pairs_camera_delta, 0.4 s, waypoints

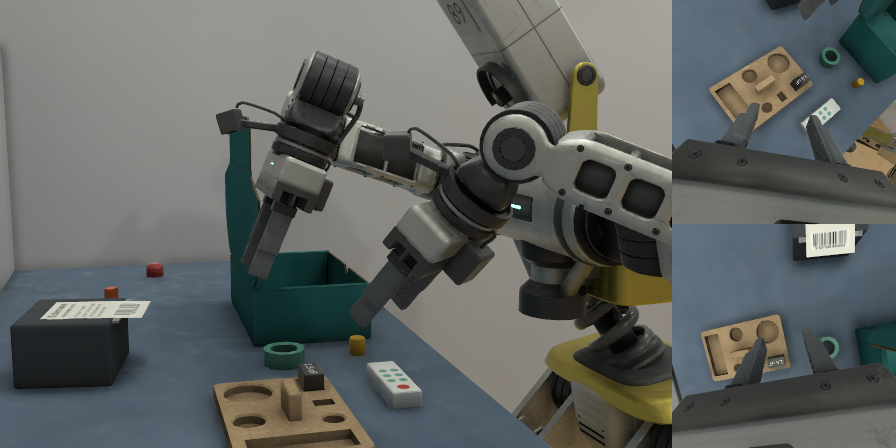R -88 41 896, -38 93 5, -25 -16 96, 48. L 47 76 780, -53 70 49, 57 -13 81, 63. Base. Camera 329, 0 -99 -16

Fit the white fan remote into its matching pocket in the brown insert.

R: position x=-75 y=-119 z=+40 rotation rx=-1.0 ry=-8.6 rz=+0.7 | L: position x=+11 y=+30 z=+65 rotation rx=-2.4 ry=+25.9 rz=+1.9 grip=+3 | base forward=+0 left=+0 turn_left=+0.0
